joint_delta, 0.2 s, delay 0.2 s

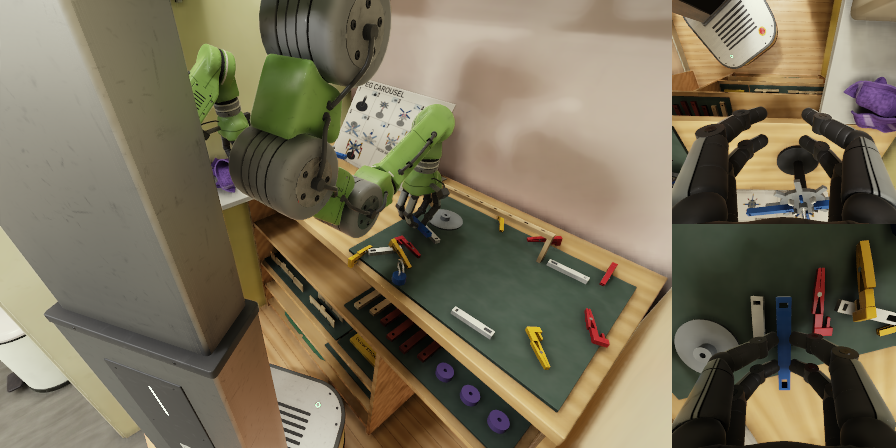R joints 21 -30 66 69 130 135 -23, 405 -326 54, 0 0 -100, -66 75 0, 9, tips 18 -12 145, 18 13 145, -18 12 145, -18 -12 145. L joints -9 -49 77 94 115 157 -1, 365 140 156, 10 -6 -99, 56 83 0, 38, tips 18 27 147, 18 -27 147, -18 -27 147, -18 27 147. Torso joints 750. Base. Camera -326 -342 558, 76 25 -60, 31 -95 0

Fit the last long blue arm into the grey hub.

R342592469477450573737491t500522488i500468481m500467480r500532481 L500498500502500500500500t500500500i500500500m500500500r500500500 B500500500
